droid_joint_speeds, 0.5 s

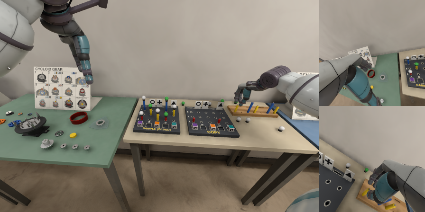R joints -22 73 59 96 62 -60 30, 553 -833 926, 5 -3 -100, 82 -56 5, 18, tips 21 39 154, 33 78 155, 9 77 154. L joints 118 19 -54 105 55 -115 65, 717 -42 1208, 0 0 -100, -100 0 0, 119, tips 22 14 152, 30 -130 154, 6 -130 154. Torso joints 383. Base. Camera 229 -45 1351, 71 -42 -56, -50 -86 0

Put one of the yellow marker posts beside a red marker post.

[-0.06, 0.01, -0.05, -0.02, -0.01, 0.10, 0.04, 0.87, 0.000, 0.004, 0.000, 0.000, -0.004, 0.000, 0.000, -0.002, 0.000, 0.00, 0.00, 0.00, 0.00, 0.00, 0.00, 0.00, 0.00, 0.000, 0.000, 0.000, 0.000, 0.000, 0.000, 0.000, 0.000, 0.000, 0.000, 0.000, 0.000, 0.000]
